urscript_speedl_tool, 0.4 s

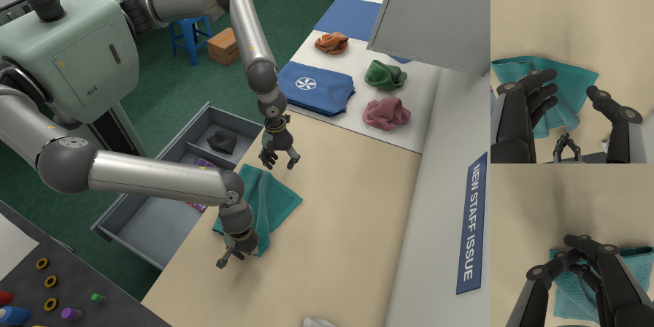R -34 770 245, 4 100 0, -87 4 50, 0, tips 0 3 141, 23 -2 143, 0 13 150, -23 -2 144. L 86 689 497, 16 98 -11, 86 -19 -47, 41, tips 0 30 145, 23 -30 147, 0 -29 146, -23 -29 147. Base. Camera 1592, -4 81 59, 100 4 0

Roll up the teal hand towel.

speedl(in_tool([-0.003, 0.008, -0.047, 0.12, 0.00, 0.00]), a=5) # right
rq_move(255) # right
set_thumb([0.000, -0.002, 0.003]) # right
set_index([0.000, 0.000, 0.002]) # right
set_middle([0.000, -0.006, -0.001]) # right
set_ring([0.000, -0.001, 0.002]) # right
speedl(in_tool([-0.008, -0.044, 0.016, -0.04, 0.00, 0.00]), a=5) # left
rq_move(184) # left
set_thumb([0.000, -0.004, 0.001]) # left
set_index([0.000, 0.007, -0.001]) # left
set_middle([0.000, 0.007, 0.000]) # left
set_ring([0.000, 0.005, 0.000]) # left
set_base([0.000, 0.000, 0.000])
